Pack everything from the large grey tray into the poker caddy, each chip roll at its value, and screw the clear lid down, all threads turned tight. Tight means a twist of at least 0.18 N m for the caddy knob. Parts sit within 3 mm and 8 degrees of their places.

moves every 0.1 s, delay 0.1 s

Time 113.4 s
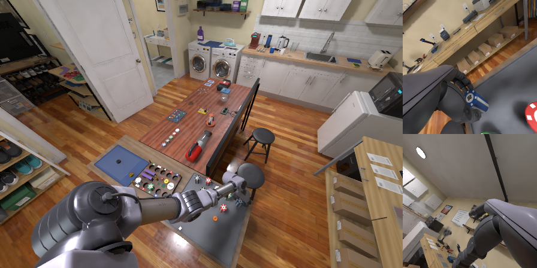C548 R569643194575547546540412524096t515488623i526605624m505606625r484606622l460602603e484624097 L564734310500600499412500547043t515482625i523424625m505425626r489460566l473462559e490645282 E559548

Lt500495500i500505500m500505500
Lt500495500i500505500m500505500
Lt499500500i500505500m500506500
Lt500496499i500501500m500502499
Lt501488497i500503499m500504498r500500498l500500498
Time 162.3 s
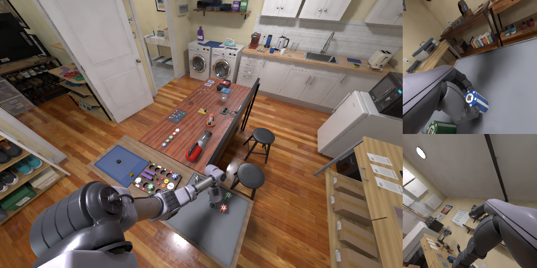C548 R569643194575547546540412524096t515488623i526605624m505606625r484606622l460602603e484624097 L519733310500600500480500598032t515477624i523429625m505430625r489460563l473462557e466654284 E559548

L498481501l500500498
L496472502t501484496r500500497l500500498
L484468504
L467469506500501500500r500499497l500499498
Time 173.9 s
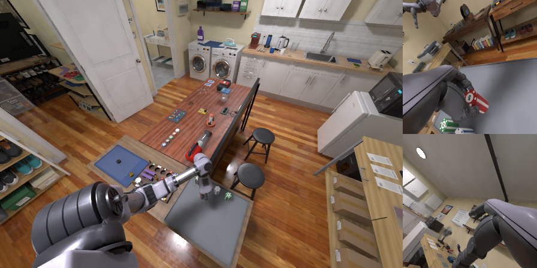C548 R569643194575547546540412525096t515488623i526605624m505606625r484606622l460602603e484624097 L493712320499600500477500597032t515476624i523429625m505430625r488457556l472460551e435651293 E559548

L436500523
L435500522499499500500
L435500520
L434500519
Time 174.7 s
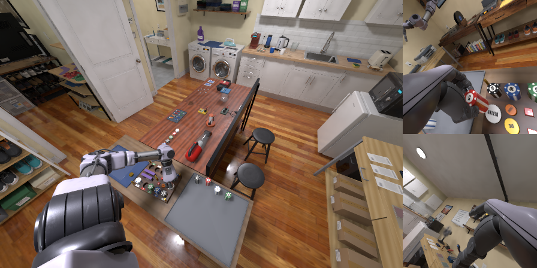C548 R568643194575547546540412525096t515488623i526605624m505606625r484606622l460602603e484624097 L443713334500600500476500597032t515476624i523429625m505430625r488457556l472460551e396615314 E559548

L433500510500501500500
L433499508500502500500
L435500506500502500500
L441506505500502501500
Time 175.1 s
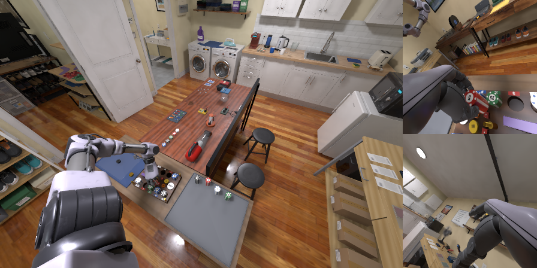C548 R569643194575547546540412524096t515488623i526605624m505606625r484606622l460602603e484624097 L415713337500600500478500598032t515476624i523429625m505430625r488457556l472460551e392600319 E559548

L452513503500502501500
L471521501
L489524501
L500522500
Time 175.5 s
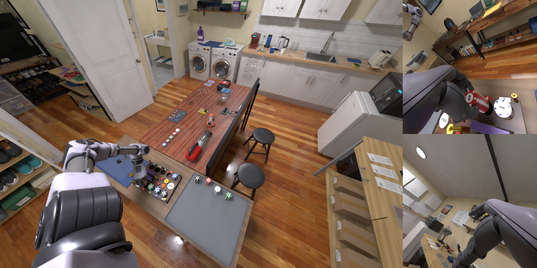C548 R569643194575547546540412524096t515488623i526605624m505606625r484606622l460602603e484624098 L402720338500600500480500598032t515476624i523429625m505430625r488457556l472460551e391610313 E559548

L501516499
L501508500
L501502500500500500500
hold
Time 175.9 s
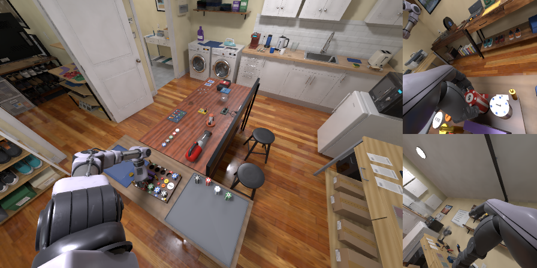C548 R569643194575547546540412524096t515488623i526605624m505606625r484606622l460602603e484624098 L402724337500600500480500598032t515476624i523429625m505430625r488457556l472460551e393616310 E559548

hold
L500500500
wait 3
L500501500
L501502500
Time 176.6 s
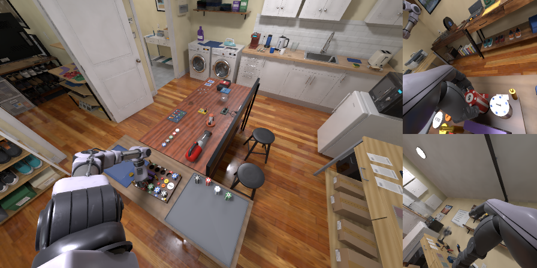C548 R569643194575547546540412524096t515488623i526605624m505606625r484606622l460602603e484624097 L402725337500600500480500598032t515476624i523429625m505430625r488457556l472460551e394617310 E559548

L501503500
L501503501
L500504501
L500504500
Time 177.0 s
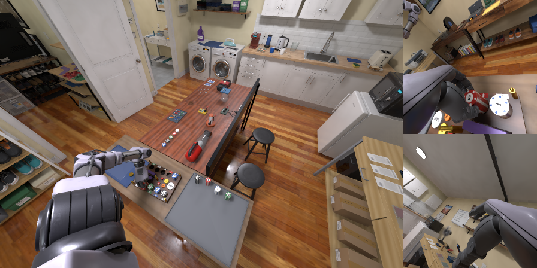C548 R569643194575547546540412524096t515488623i526605624m505606625r484606622l460602603e484624097 L402726338500600500480500598032t515476624i523429625m505430625r488457556l472460551e395619309 E559548

hold
hold
hold
hold
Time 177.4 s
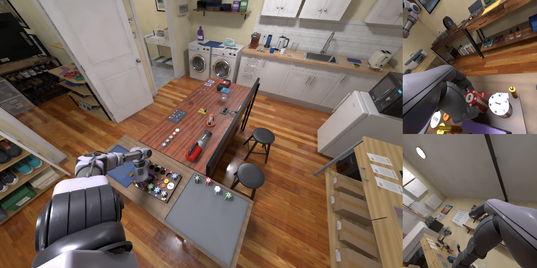C548 R569643194575547546540412524096t515488623i526605624m505606625r484606622l460602603e484624097 L402727337500600500480500598032t515476624i523429625m505430625r488457556l472460551e395620309 E559548

L500504501
L500508501
L500511500
L499511500
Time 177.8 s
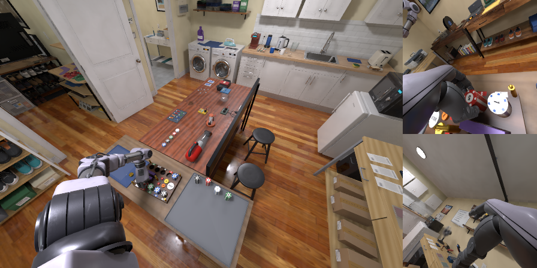C548 R569643194575547546540412524096t515488623i526605624m505606625r484606622l460602603e484624097 L402730338500600500480500598032t515476624i523429625m505430625r488457556l472460551e398623308 E559548

L500510500
L501507500
L500503501
hold
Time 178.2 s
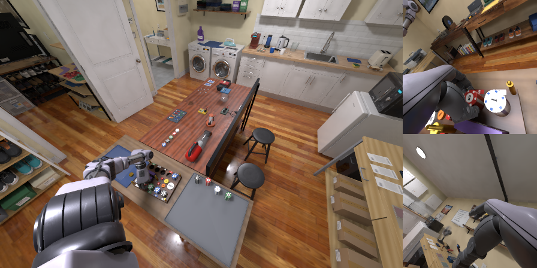C548 R569643194575547546540412524096t515488623i526605624m505606625r484606622l460602603e484624098 L402733338500600500480500598032t515476624i523429625m505430625r488457556l472460551e401627307 E559548

hold
L500500500
Lt501488498i500506499m500507498
Lt500496499i500502499m500502499
Lt500501500i500499500m500499500
hold
Li500499500m500499500
Lt500501500i500499500m500499500
Lt500503500i500497500m500497500
L500495500t500507500i501495500m500494500r500501503l500501502
L500488500t500505500m500495500r500502506l500501504
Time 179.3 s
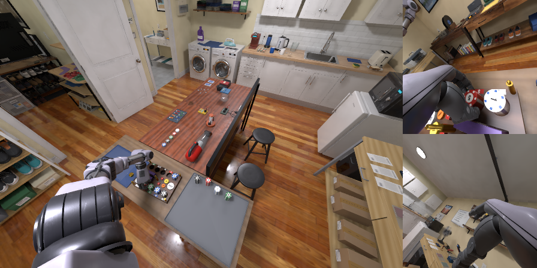C548 R569643194575547546540412524096t515488623i526605624m505606625r484606622l460602603e484624097 L402733338500600500480500598039t515480624i523425625m505426625r488457556l472460551e400626307 E559548

L501479501r500503507l500501505
L504472500500498500500r500501506l500501505
L516465500500495500500r500500504l500501504
L529464498500491500500r500500503l500501503
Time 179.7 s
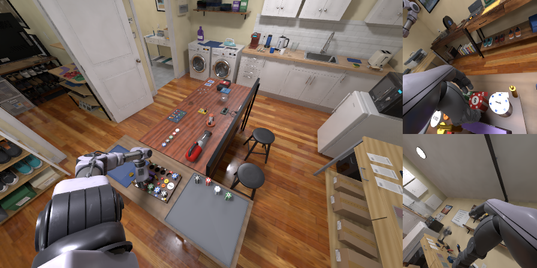C548 R569643194575547546540412524096t515488623i526605624m505606625r484606622l460602603e484624097 L403724338499600500478499598047t515484624i523422625m505422625r489460564l473462557e392612312 E559548

L547473496499486499500
L558487494499481499500r500500501l500500501
L566497493499479499500
L568502494500478499500
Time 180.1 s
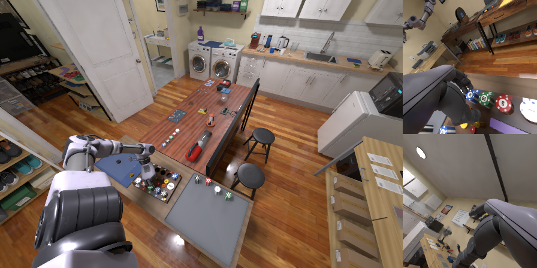C548 R569643194575547546540412524096t515488623i526605624m505606625r484606622l460602603e484624097 L423715336499600500459500591047t515484624i523422625m505422625r489460566l473462559e392603317 E559548

L569504495500478499500
L568504496500479499500
L568504496500479499500
L568504495500478499500
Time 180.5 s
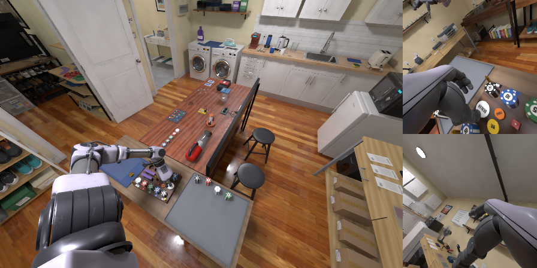C548 R569643194575547546540412524096t515488623i526605624m505606625r484606622l460602603e484624098 L450716334499600499434500575047t515484624i523422625m505422625r489460566l473462559e395616312 E559548

L568504494501478499500
L567504495501479499500
L568505495501479499500
L569505495501478500500
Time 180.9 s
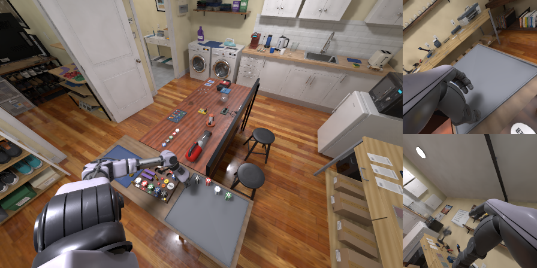C548 R569643194576547545540412524096t515488623i526605624m505606625r484606622l460602603e484624098 L477717332500600499414500552047t515484624i523422625m505422625r489460566l473462559e405634302 E559548

L569504495501478500500
L568504495501479500500
L567504495501479500500
L567505494501479500500
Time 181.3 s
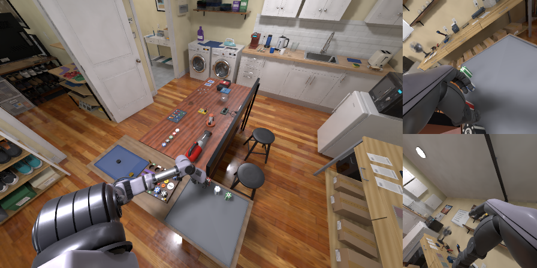C548 R568643194576547545540412524096t515488623i526605624m505606625r484606622l460602603e484624098 L505719331500600499403500524047t515484624i523422625m505422625r489460566l473462559e426651288 E559548

L557508495501481500500
L547511496501485500500
L529515497501491500500
L515517499501496500500
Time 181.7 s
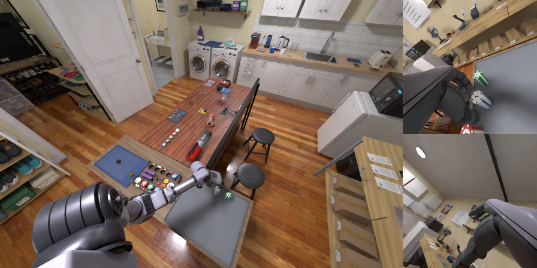C548 R569643194576547545540412524096t515488623i526605624m505606625r484606622l460602603e484624098 L527722329500600499400500500047t515484624i523422625m505422625r489460566l473462559e446657279 E559548

L503513499
hold
hold
hold
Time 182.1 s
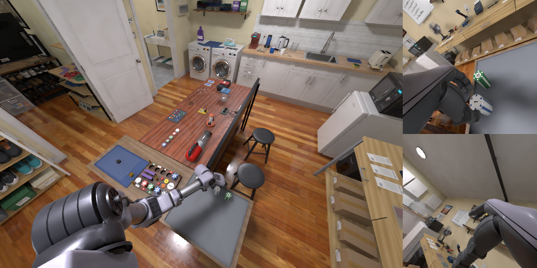C548 R569643194575547546540412524096t515488623i526605624m505606625r484606622l460602603e484624097 L529726329500600500400500498047t515484624i523422625m505422625r489460566l473462559e448657278 E559548

L501500500
hold
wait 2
L500504500
L500509500
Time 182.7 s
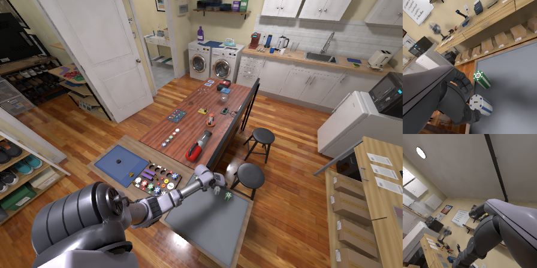C548 R569643194575547546540412524096t515488623i526605624m505606625r484606622l460602603e484624097 L529727329500600500400500498047t515484624i523422625m505422625r489460566l473462559e448657278 E559548

L500512500
L499513500
L499513500
L500511500
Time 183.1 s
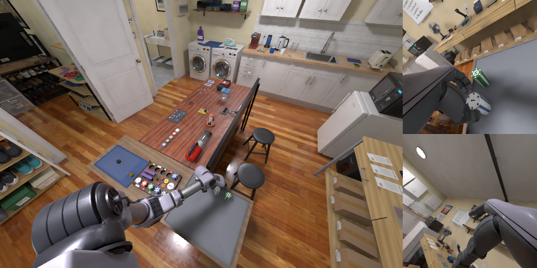C548 R569643194575547546540412524096t515488623i526605624m505606625r484606622l460602603e484624097 L529732329500600499400500498047t515484624i523422625m505422625r489460566l473462559e450657278 E559548

L501506500
hold
hold
Lt500498500i500501500m500502500
Lt500495500i500504500m500505500
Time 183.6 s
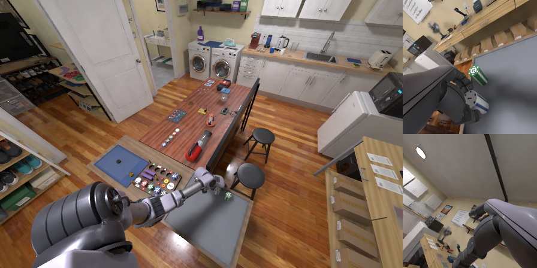C548 R569643194575547546540412524096t515488623i526605624m505606625r484606622l460602603e484624097 L529734329500600500400500498047t515484624i523422625m505422625r489460566l473462559e451657279 E559548

hold
Lt500496500i500504500m500505500
Lt500496500i500504500m500505500
Lm500505500
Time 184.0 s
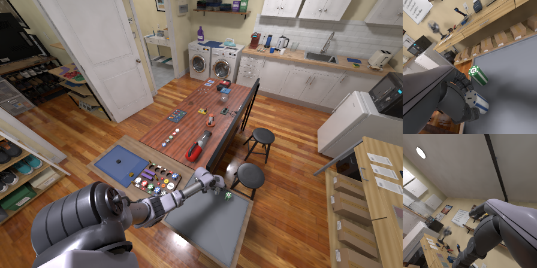C548 R569643194575547546540412524096t515488623i526605624m505606625r484606622l460602603e484624097 L529734329500600500400500498037t515479624i523427625m505429625r489460566l473462559e451657279 E559548

Lt500501500i500504500m500505500
Lm500499500
Li500504501m500499500
L499501500
Lt501493499i500501500m500505499
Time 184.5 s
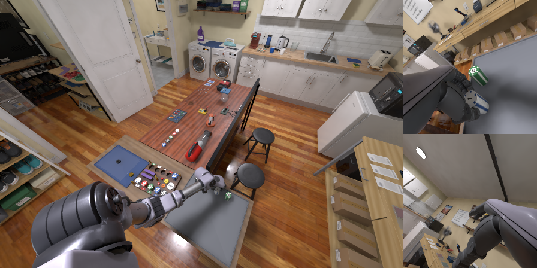C548 R569643194575547546540412524096t515488623i526605624m505606625r484606622l460602603e484624097 L529734329500600500400500498036t515481624i522431626m505429626r489460566l473462559e451657279 E559548

Lt501488498i500503498m500507498r500500497l500500497
L500499500t501491499i500502499m500505499
L500493500t501491499i500504499m500505499r500500497
L500484500t501490498i500505499m500506498r500500497l500500498
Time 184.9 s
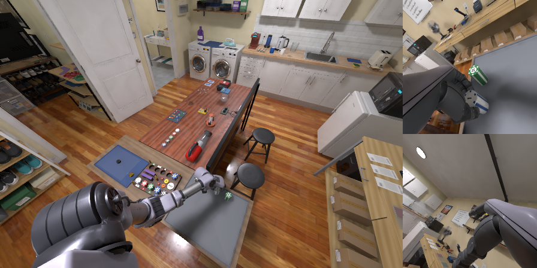C548 R569643194575547546540412524096t515488623i526605624m505606625r484606622l460602603e484624097 L529734329500600500400500498033t515478624i523430625m505431626r489460563l473462557e450657278 E559548

L498472502500498500500t501488497i500506498m500507497l500500498
L494463503500496500500t500489498r500500497l500500498
L482460506500490500500t500487498m500507498r500500497l500499498
L470463511500484500500t501485497i500506499m500508498l500499498
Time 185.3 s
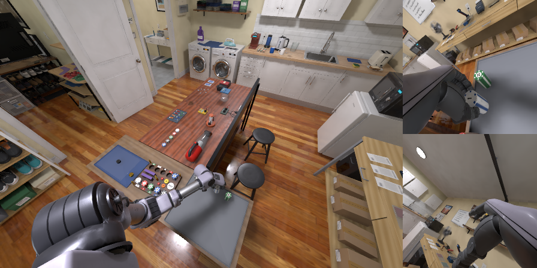C548 R569643194575547546540412524096t515488623i526605624m505606625r484606622l460602603e484624097 L527722330500600500400500494032t515478624i522431625m505431625r489460560l473462554e442657278 E559548

L456474516500477500500t501483496i499507499m500509497r500499497l500499498
L448486519500473500500l500499498
L441494520500469500500
L441497521500469500500t502484496r500499499l500499499
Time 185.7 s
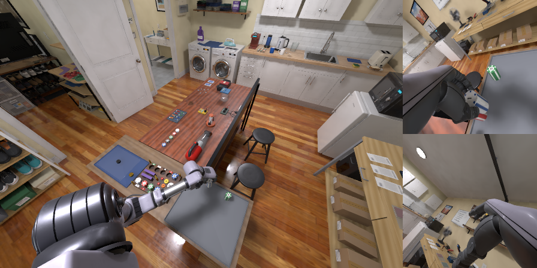C548 R569643194575547546540412525096t515488623i526605624m505606625r484606622l460602603e484624097 L505712337500600500410500456032t514478624i522431625m505431626r488459557l472461552e420652278 E559548

L441498521500468500500
L441498521500469500500
L442498521501469500500
L444498521501469500500
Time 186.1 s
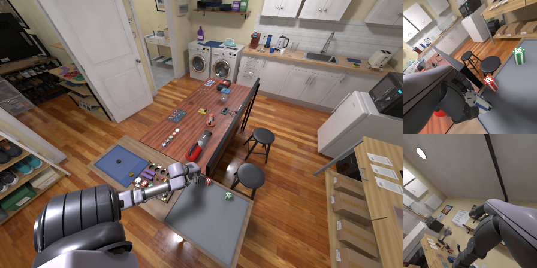C548 R569643194575547546540412525096t515488623i526605624m505606625r484606622l460602603e484624097 L484711344500600499433500425032t515478624i522431625m505431626r488458556l472460551e401642281 E559548

L443499521500469500500
L441499521500468500500
L438499522500467501500
L438498522500467501500
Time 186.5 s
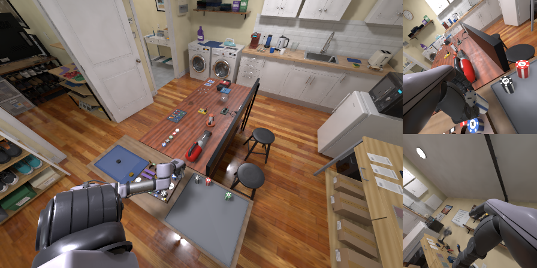C548 R569643194575547546540412525096t515488623i526605624m505606625r484606622l460602603e484624097 L461711352501600500472500404032t515478624i522431625m505431626r488458556l472460551e389629288 E559548

L439498522500467501500
L439498522501467501500
L440499522501467500500
L441501522500468500500
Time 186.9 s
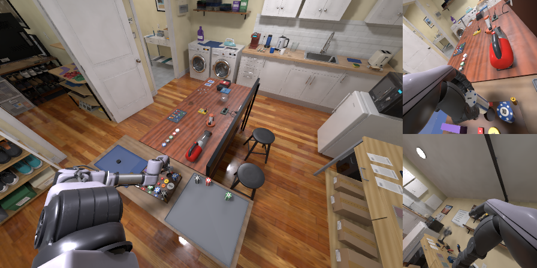C548 R569643194575547546540412525096t515488623i526605624m505606625r484606622l460602603e484624097 L436710361500600500517500401032t515478624i522431625m505431626r488458556l472460551e383615297 E559548

L450510519500473501500
L462520514500480501500
L477528506500487500500
L488528503500494500500
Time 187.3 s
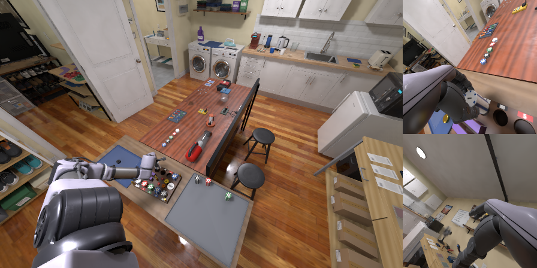C548 R569643194575547546540412524096t515488623i526605624m505606625r484606622l460602603e484624097 L416717368500600500551500414032t515478624i522431625m505431625r488458556l472460551e385619297 E559548

L497523501
L500515500500499501500
L501507500
L501502500500500500500
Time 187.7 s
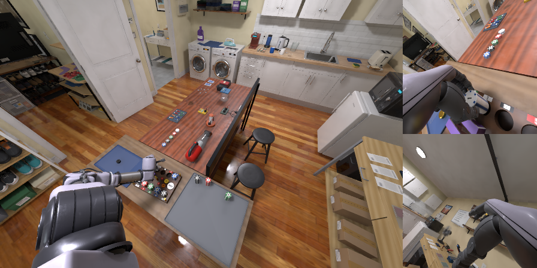C548 R569643194575547546540412524096t515488623i526605624m505606625r484606622l460602603e484624098 L415724368500600500553500415032t515478624i522431625m505431625r488458556l472460551e390627293 E559548

hold
hold
hold
hold
hold
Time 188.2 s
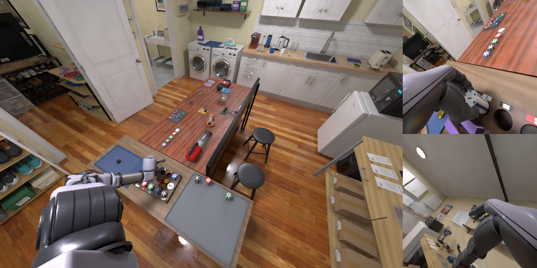C548 R569643194575547546540412524096t515488623i526605624m505606625r484606622l460602603e484624097 L416724368500600500552500415032t515478624i522431625m505431625r488458556l472460551e390627293 E559548

L500501499
L500502499
L500503499
L499503500t500484496r500499500
L499504500
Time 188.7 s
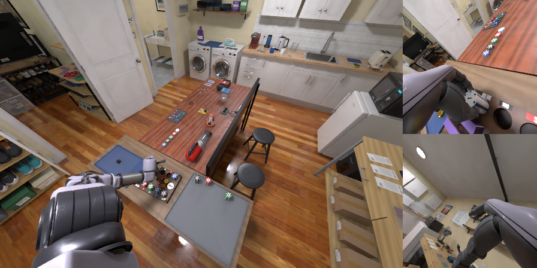C548 R569643194575547546540412524096t515488623i526605624m505606625r484606622l460602603e484624097 L415726368500600500552500415032t515478624i522431625m505431625r488458556l472460551e390628292 E559548

L500504501
hold
hold
hold
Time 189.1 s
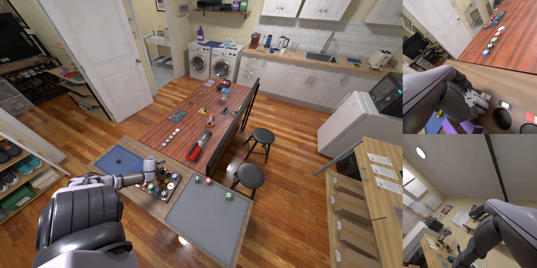C548 R569643194575547546540412524096t515488623i526605624m505606625r484606622l460602603e484624097 L415727368500600500552500415032t514478624i522431625m505431626r488457556l472460551e391630291 E559548

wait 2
L500506500
L500513500
L501516499t503484496m500510496
L500512500
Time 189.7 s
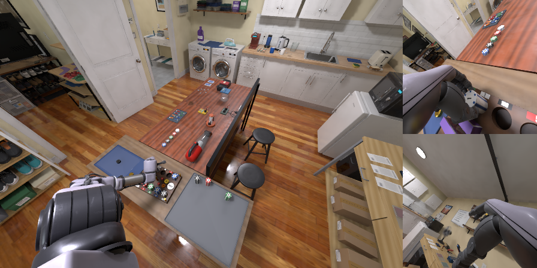C548 R569643194575547546540412524096t515488623i526605624m505606625r484606622l460602603e484624097 L416730368500600500552500415032t514478624i522431625m505431625r488457556l472460551e395634290 E559548

L500506501
L500502500
hold
hold
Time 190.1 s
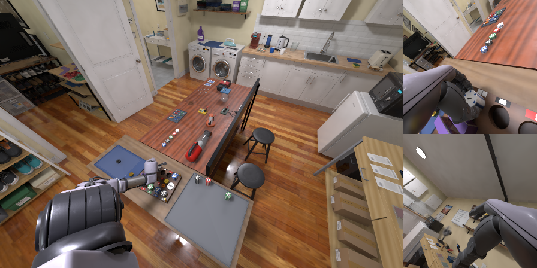C548 R569643194575547546540412524096t515488623i526605624m505606625r484606622l460602603e484624097 L416733368500600500552500415032t515478624i522431625m505432625r488457556l472460551e396635289 E559548

L500500500t500492498i500503499m500505498
Lt500501500i500501500m500501500
Li500499500m500499500
Li500499500
Lt501500500i500499500m500499500
L500499500t500501500i500499500m500499500
L501494500t500505500i500495500m500495500
L503487499t500506500i501493500m500491500r500502505l500501504
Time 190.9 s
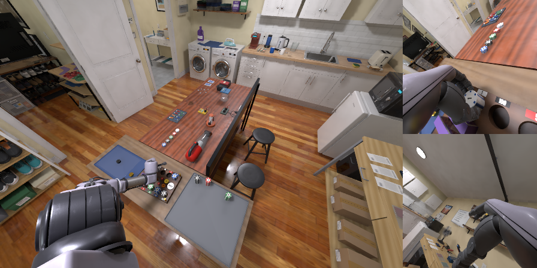C548 R569643194575547546540412524096t515488623i526605624m505606625r484606622l460602603e484624097 L416733368500600500552500415037t515481624i523429625m505429625r488457556l472460551e395634289 E559548

L510481498t500504500m500494500r500501505l501502505
L520478495500499500500t500501500r500501505l501502506
L537483491500498500500t500499500r500501505l500501504
L550491488500497500500r500501505l500500503
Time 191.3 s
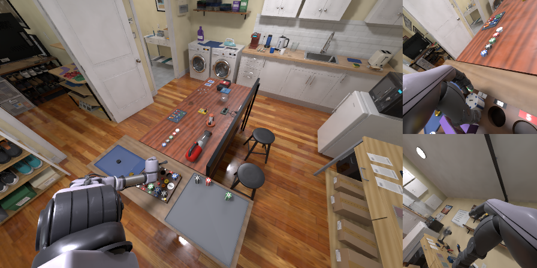C548 R569643194575547546540412524096t515488623i526605624m505606625r484606622l460602603e484624097 L421725366500600501553501415048t515485624i523422625m505422626r488459561l473462557e393632290 E559548

L561495485500497500500
L561496485499497500500l500500501
L563497485499497500500
L563497485500497500500
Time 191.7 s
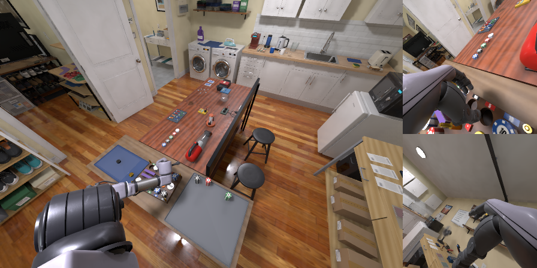C548 R569643194575547546540412524096t515488623i526605624m505606625r484606622l460602603e484624098 L448722360500600500557500418047t515484624i523422625m505422626r489460566l473462559e408645284 E559548

L563497484500497500500
L562497484500497500500
L562497485500497500500
L562497485500497500500
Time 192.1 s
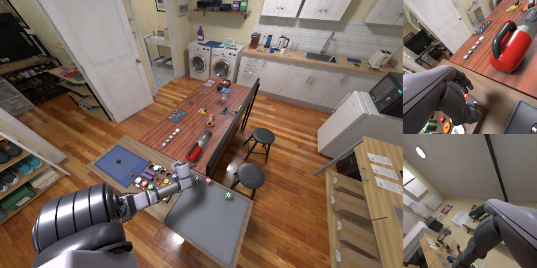C548 R569643194576547545540412524096t515488623i526605624m505606625r484606622l460602603e484624098 L471721355500600500560500420047t515484624i523422625m505422626r489460566l473462559e431656277 E559548

L562496485500497500500
L560496485500497500500
L562497485500497500500
L559499486500497500500
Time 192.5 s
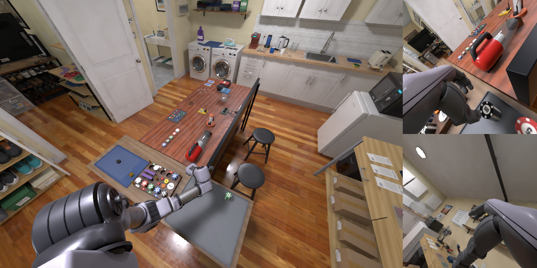C548 R569643194576547546540412524096t515488623i526605624m505606625r484606622l460602603e484624098 L496719349500600500564500423047t515484624i523422625m505422626r489460566l473462559e456658273 E559548

L545506489500497500500
L530515492
L515519495
L507517498
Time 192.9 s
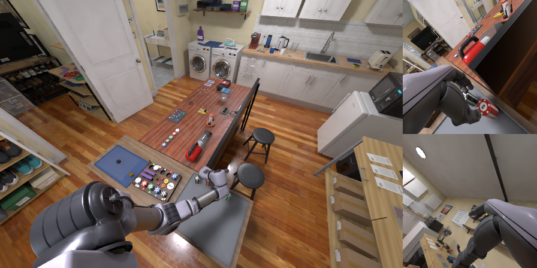C548 R569643194575547546540412524096t515488623i526605624m505606625r484606622l460602603e484624098 L513723345499600500566501425047t515484624i523422625m505422626r489460566l473462559e471655273 E559548

L501509500
L500503500
hold
hold
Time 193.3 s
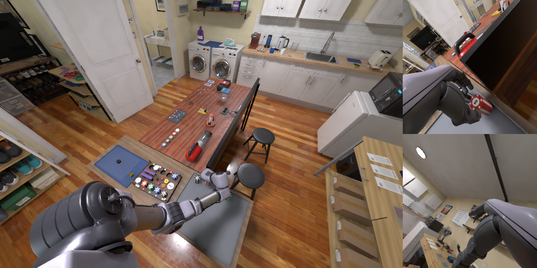C548 R569643194575547546540412524096t515488623i526605624m505606625r484606622l460602603e484624097 L514726344500600500566500425047t515484624i523422625m505422626r489460566l473462559e472655273 E559548

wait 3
L500504500
L499509500
L499512500
L499513500
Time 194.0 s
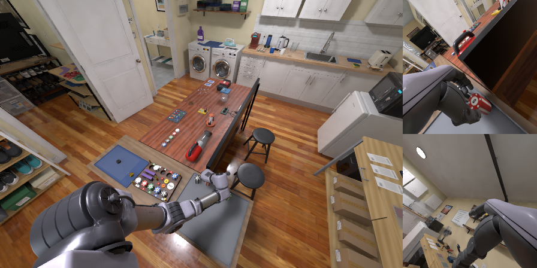C548 R569643194575547546540412524096t515488623i526605624m505606625r484606622l460602603e484624097 L514729344500600500566500425047t515484624i523422625m505422626r489460566l473462559e473654274 E559548

L500513500
L500511500
L500507500
hold
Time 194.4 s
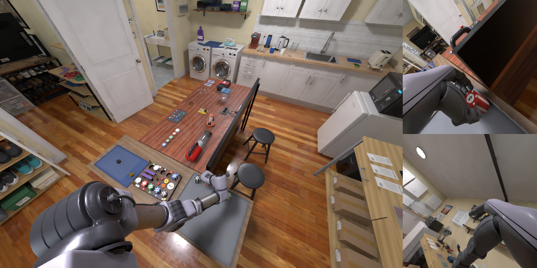C548 R569643194575547546540412524096t515488623i526605624m505606625r484606622l460602603e484624097 L514734344500600500566500425047t515484624i523422625m505422626r489460566l473462559e474653275 E559548

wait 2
Lt500497500i500503500m500504500
Lt500495500i500505500m500505500
Lm500505500
Lt500496500i500505500m500505500
